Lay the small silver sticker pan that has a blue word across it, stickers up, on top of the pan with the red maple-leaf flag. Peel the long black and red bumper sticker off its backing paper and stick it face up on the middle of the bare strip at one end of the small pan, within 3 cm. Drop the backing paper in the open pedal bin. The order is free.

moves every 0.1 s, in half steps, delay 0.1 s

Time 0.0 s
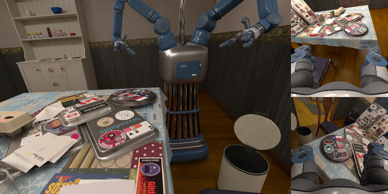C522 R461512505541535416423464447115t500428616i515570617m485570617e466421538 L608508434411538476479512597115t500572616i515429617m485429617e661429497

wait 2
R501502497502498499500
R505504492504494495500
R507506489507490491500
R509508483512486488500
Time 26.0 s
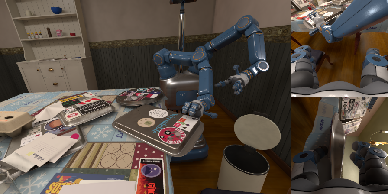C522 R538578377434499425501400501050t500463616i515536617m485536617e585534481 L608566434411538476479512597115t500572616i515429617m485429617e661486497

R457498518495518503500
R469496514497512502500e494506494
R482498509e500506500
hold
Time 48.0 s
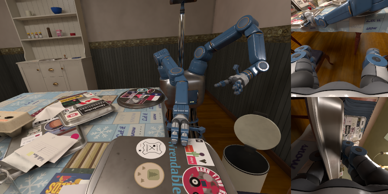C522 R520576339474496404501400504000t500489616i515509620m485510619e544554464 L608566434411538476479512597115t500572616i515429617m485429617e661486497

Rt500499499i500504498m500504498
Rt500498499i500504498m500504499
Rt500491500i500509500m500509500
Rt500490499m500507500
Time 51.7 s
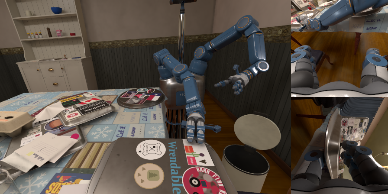C522 R534577341468502405500400498009t500481616i515514620m485512621e552550465 L608566434411538476479512597115t500572616i515429617m485429617e661486497

Rt500502500i500496498m500498499
Rt500508496i500493495m500493496
Rt500514491i500489492m500488492
Rt500516489i500487491m500487491
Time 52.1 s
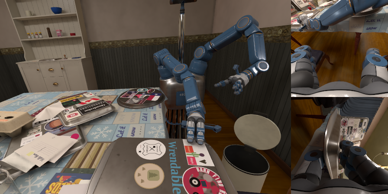C522 R534576341468502405500400498002t500482616i515508619m485507619e552550465 L608566434411538476479512597115t500572616i515429617m485429617e661486497

Rt500513491i500490493m500489492
Rt500514491i500489494m500488492
hold
hold
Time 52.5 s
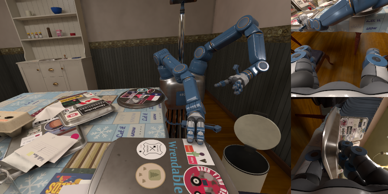C522 R534576341467501405501400499000t500485613i515505617m485505618e552550465 L608566434411538476479512597115t500572616i515429617m485429617e661486497

R500490500501500497500
R499478498499500494500
R501464497498500492500
R499456498498500492500
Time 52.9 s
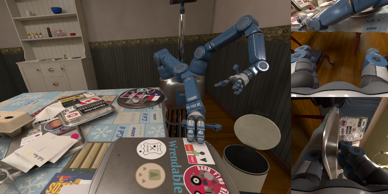C522 R534574340468500405499400500000t500485614i515504617m485504618e553549465 L608566434411538476479512597115t500572616i515429617m485429617e661486497

R501456497499500494500
R500462496499498494500
R500476496497488495500e514510503
R500492496499482498500e511528510
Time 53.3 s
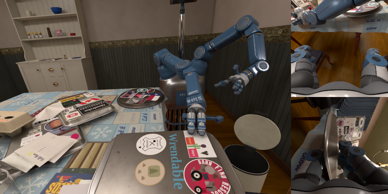C522 R534566340468500405494400502000t500485614i515504618m485504618e556543465 L608566434411538476479512597115t500572616i515429617m485429617e661486497

R501498495500480500500e499522503
R499498494499480498500
R498500492499480498500m500490494
R499502491500478500500
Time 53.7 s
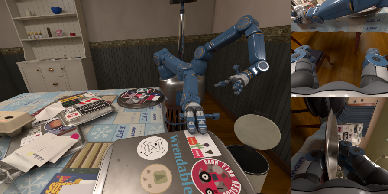C522 R533565338482500402493400502000t500485614i515505618m485504617e557548466 L608566434411538476479512597115t500572616i515429617m485429617e661486497

R502502492502478499500
R503502493501480497500
R504498495499482498500
R501500497500488500500
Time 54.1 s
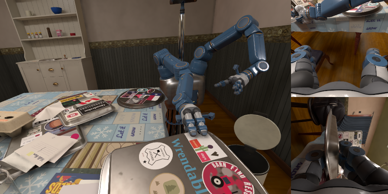C522 R533565337496500400493400500000t500486614i515505618m485504618e551546464 L608566434411538476479512597115t500572616i515429617m485429617e661486497

hold
R500498500500498500500
hold
hold
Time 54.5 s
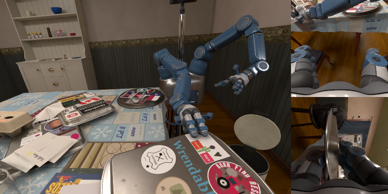C522 R534565336503500400493400500000t500486614i515505618m485505618e549546463 L608566434411538476479512597115t500572616i515429617m485429617e661486497

R500502500500498500500
R501506497501494502500
R502510496501492502500
R502514496501492502500
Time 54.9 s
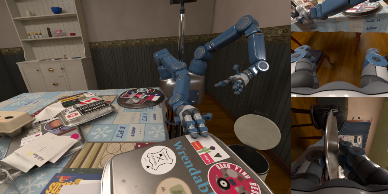C522 R534566336505500400494400500000t500486614i515505618m485504618e547546463 L608566434411538476479512597115t500572616i515429617m485429617e661486497

R502520499502496503500
R501522502503498505500
R502522503501498506500
R500522504
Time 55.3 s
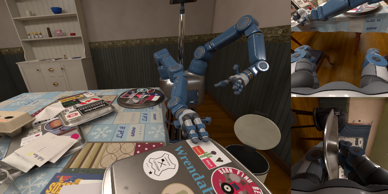C522 R534571335508502400497400498000t500486614i515504618m485505618e543549463 L608566434411538476479512597115t500572616i515429617m485429617e661486497

R500518504501500502500
R499512503502500503500
hold
hold
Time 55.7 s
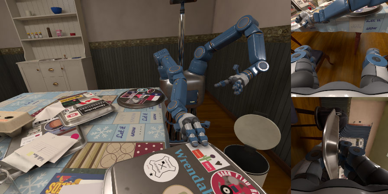C522 R534574336509502400500400498000t500485614i515505618m485505618e542551463 L608566434411538476479512597115t500572616i515429617m485429617e661486497

R500500500
R502500499503500498500i500490494m501488492
hold
R500498500
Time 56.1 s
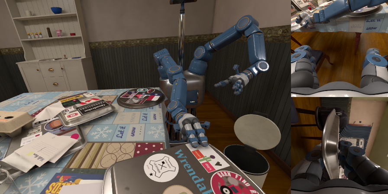C522 R534575336509502400500400498000t500486614i515504618m485506619e542551463 L608566434411538476479512597115t500572616i515429617m485429617e661486497

hold
hold
R500500500500500496500
R500502500499502491500
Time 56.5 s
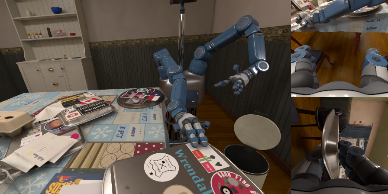C522 R534575336509502400499400498000t500486614i515504618m485506619e542551463 L608566434411538476479512597115t500572616i515429617m485429617e661486497

hold
hold
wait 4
R502500499
hold
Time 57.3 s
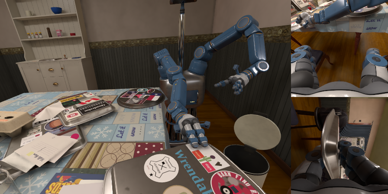C522 R534575336508501400496400498000t500486614i516504618m486506619e541551463 L608566434411538476479512597115t500572616i515429617m485429617e661486497

hold
hold
R500500504i500491495m500486491
R501500509
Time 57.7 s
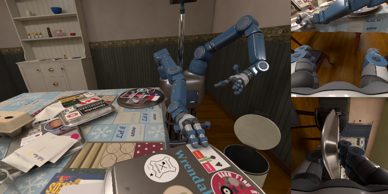C522 R534575336508501400496400498000t500486614i516504618m486506619e541551463 L608566434411538476479512597115t500572616i515429617m485429617e661486497

R503500512
R499500514
R500498516
R500498516
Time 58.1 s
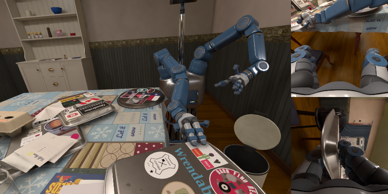C522 R534576339508501400496400498000t500486614i516504618m486506619e547550464 L608566434411538476479512597115t500572616i515429617m485429617e661486497

R500500516
R500500516
R501498518
R501498518
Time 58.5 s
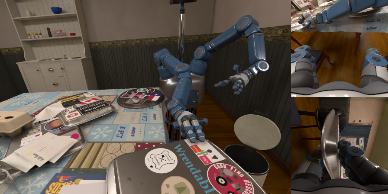C522 R534575342508501400496400498000t500486614i516504618m486506619e553549465 L608566434411538476479512597115t500572616i515429617m485429617e661486497

R500500516
R500500516
R500498516e517490501
R502498515e514484501
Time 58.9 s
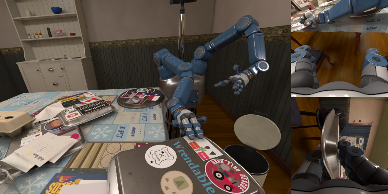C522 R535576346508501400496400498000t500486614i516504618m486506619e558548467 L608566434411538476479512597115t500572616i515429617m485429617e661486497

R500498512e509486499
R501498509i499492495m500485490
R500498504
hold
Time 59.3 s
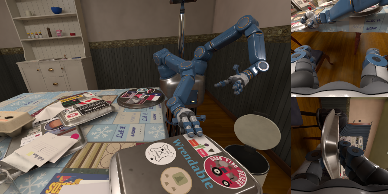C522 R535575348508501400496400498000t500486614i516504618m485506619e561546467 L608566434411538476479512597115t500572616i515429617m485429617e661486496

hold
hold
R500500507
R501500513
R502498520
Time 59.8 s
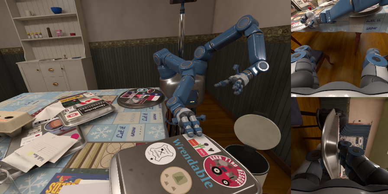C522 R535575349508501400496400498000t500486614i516504618m485506619e562545468 L608566434411538476479512597115t500572616i515429617m485429617e661486496

R501498525e523486507
R500500528e518478503
R500500528e520480507
R502498527e521488508
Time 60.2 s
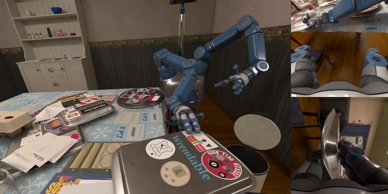C522 R535576354508501400496400498000t500486614i516504618m485506619e566543469 L608566434411538476479512597115t500572616i515429617m485429617e661486497

R502500527e519490508
R501498525
R501498525
R501500525
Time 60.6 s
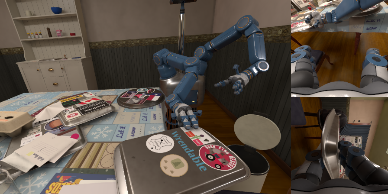C522 R535575360508501400496400498000t500486614i516504618m485506619e571540471 L608565434411538476479512597115t500572616i515429617m485429617e661486497

R502500527
R500498528
R499498526
R501498525
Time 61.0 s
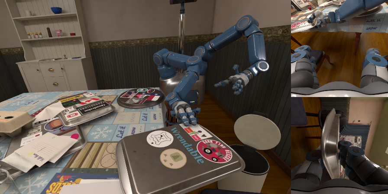C522 R536575366508501400496400498000t500486614i516504618m485506619e575539473 L608566434411538476479512597115t500572616i515429617m485429617e661486497

R502500527
R500498528e509486504
R499498526i499493496m499484490e505482501
R500498519e508484505
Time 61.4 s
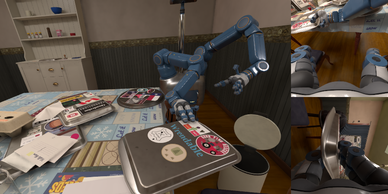C522 R536576371508501400496400498000t500486614i516504618m486506619e578537475 L608566434411538476479512597115t500572616i515429617m485429617e661486497

R501500513e503494501
Re504500502
hold
R501496502
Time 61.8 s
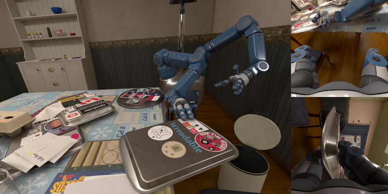C522 R536576375508501400496400498000t500486614i515505618m485506619e579536476 L608566434411538476479512597115t500572616i515429617m485429617e661486497

hold
hold
R498490501501500497500
R498478501500500496500
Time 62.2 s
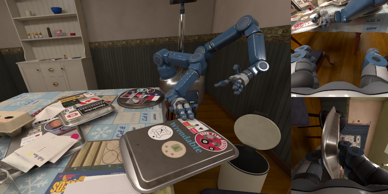C522 R536575375508501400496400499000t500486614i515505618m485506619e579536476 L608566434411538476479512597115t500572616i515429617m485429617e661486497

R500468500499500494500
R501460502499500491500
R502462508498504492500
R505468516497508495500
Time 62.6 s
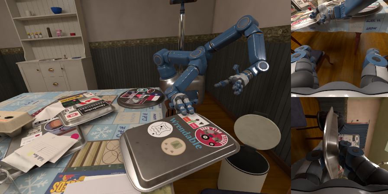C522 R536568375508499400491400500000t500486614i515505618m485505618e579531476 L608566434411538476479512597115t500572616i515429617m485429617e661486497

R508480525498514497500
R510488532499518498500
R508492525500522500500
R505494513500524500500
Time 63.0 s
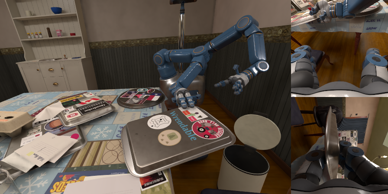C522 R538564380497498400489401502000t500486614i515505618m485505618e585526481 L608566434411538476479512597115t500572616i515429617m485429617e661486497

R502496499500524500500
R501498490502524499500e516512516
R501498486502524499500
R499498487500524500500i500491495
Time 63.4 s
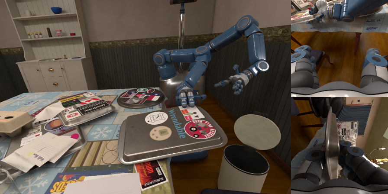C522 R539564380479499402490401504000t500486614i515505618m485505618e590526486 L608566434411538476479512597115t500572616i515429617m485429617e661486497

R499498487500524500500
R499498487500524500500e506526506 Le500498500
R500500484500524500500e498518497 Le500498500
R499502482500524500500e489504486
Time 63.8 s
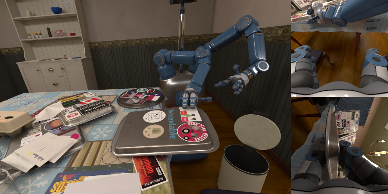C522 R538564376461498408491401506000t500486614i515505618m485505618e592532488 L608565434411538476479512597115t500572616i515429617m485429617e661486497

R498502480500524500500e479488477
R497502479500526500500e470482469
R497502479500526500500e460480461
R496504481500524500500
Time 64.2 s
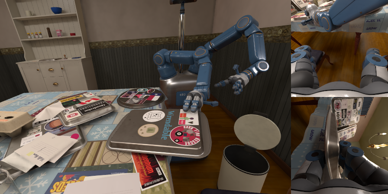C522 R538565371445498416492401507000t500486614i515505618m485505618e588531484 L608565434411538476479512597115t500572616i515429617m485429617e661486497

R496502486500518500500
R497502490500514500500
R498504497
R500512500503502501500
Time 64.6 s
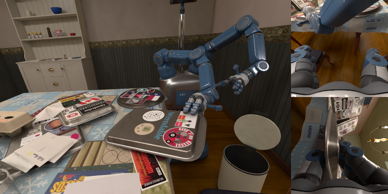C522 R538566368435498424493401508000t500486614i515505618m485505618e580529477 L608566434411538476479512597115t500572616i515429617m485429617e661486497

R501522502504500502500
R501526502505500504500
R501528502507500503500
R503526501507500503500
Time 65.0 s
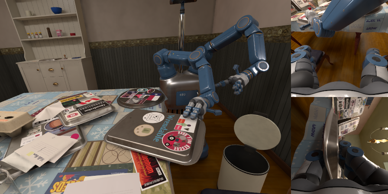C522 R538571368435499424496400505000t500486614i515504618m485505618e579532476 L608566433411538476479512597115t500572616i515429617m485429617e661486497

R500522500504500502500
R500514500503500501500
R500506500
hold
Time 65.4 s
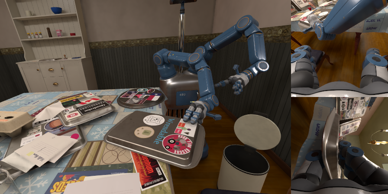C522 R538575368435499424498400502000t500486614i515505618m485505618e578535475 L608566434411538476479512597115t500572616i515429617m485429617e661486497

hold
R501500502
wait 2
Rt500507496i500496498m500493496
Rt500501500i500501500m500501500
Rt500499500
Rt500499500i500501501m500502501
R500500500500500500500t500499499i500502501m500503501
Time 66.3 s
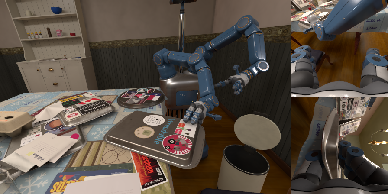C522 R538575368435499424498400502000t500484615i515505618m485506618e578535475 L608566434411538476479512597115t500572616i515429617m485429617e661486497

Rt500498499i500504502m500504502
Rt500490500i500509502m500512499
R498498501t500486500i500517498m500521494
Rt500490501i500515498m500518496
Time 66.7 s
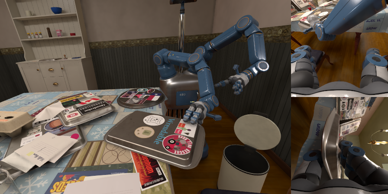C522 R538576368435499424498400502005t500480614i515508620m485508619e577535475 L608566434411538476479512597115t500572616i515429617m485429617e661486497

R500498500t500497501i500508497m500512499
Rt500502501i500507499m500505502
Rt500504501i500504500
Rt500504500
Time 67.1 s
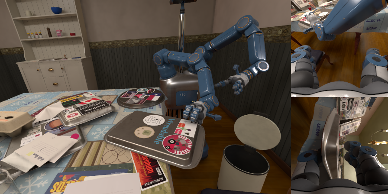C522 R538575368435500424498400502026t500472615i515519617m485523616e577535475 L608566434411538476479512597115t500572616i515429617m485429617e661486497

Rt500503500
hold
hold
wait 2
R493500504500498500500
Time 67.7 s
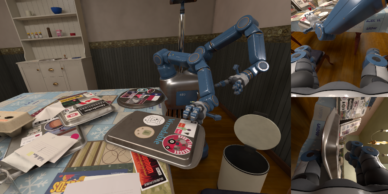C522 R538575368435500424498400502024t500476616i515522617m485523617e577535475 L608566434411538476479512597115t500572616i515429617m485429617e661486497

R481500507501496502500
R468500510499494503500e516512511
R457504514498492504500e519522516
R450504518496490505500e513516513
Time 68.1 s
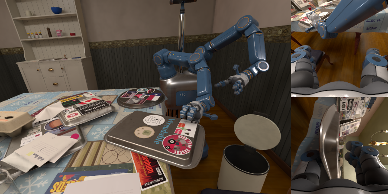C522 R535576369436499423499400502024t500476616i515522617m485523617e579536477 L608566434411538476479512597115t500572616i515429617m485429617e661486497

R448500517496490505500e506514506
R452504517498492504500e501512502
R466504513499494503500e496502498
R479498508
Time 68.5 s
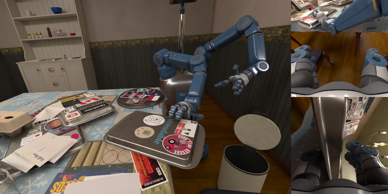C522 R523577373443495418502400504024t500476616i515522617m485523617e581539478 L608566434411538476479512597115t500572616i515429617m485429617e661486497

hold
hold
hold
hold
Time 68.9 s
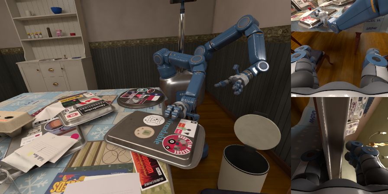C522 R520577374444495417503400505024t500476616i515522617m485523617e581539478 L608566434411538476479512597115t500572616i515429617m485429617e661486496

Rt500504500i500495500m500495500
hold
Rt500505500i500495500m500495500
Rt500505500i500495500m500495500
Rt500505500i500495500m500495500
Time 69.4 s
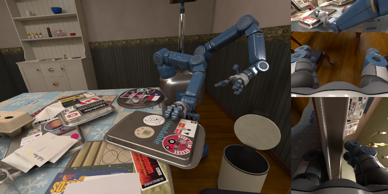C522 R520577374444495417503400505017t500480616i515518617m485519617e581539478 L608566434411538476479512597115t500572616i515429617m485429617e661486496

Rt500505500i500494501m500495500
Rt500505500i500493502m500493502
Rt500505500i500493501m500493502
Rt500505500i500493500m500492501
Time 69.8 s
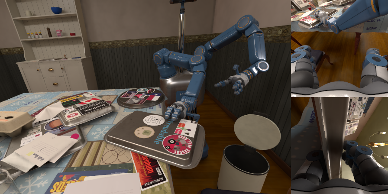C522 R520577374444495417503400505006t500485616i515514619m485515619e581539478 L608566434411538476479512597115t500572616i515429617m485429617e661486496

Rt500505500i500494499m500493499
Rt500503498i500496498m500495497
Rt500509493i500490494m500491494
Rt500515487i500485490m500486490
